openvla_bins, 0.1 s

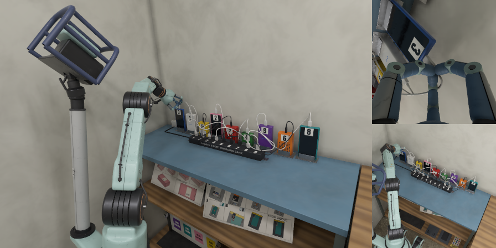R -45 -123 1354, 60 36 71, 30 -93 21, 0, tips 0 -6 131, 7 5 132, -9 3 134. Base. Camera 527, -11 -93 -34

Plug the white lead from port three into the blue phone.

122 125 120 128 127 128 6 128 123 130 133 131 131 123 131 131 128 128 128
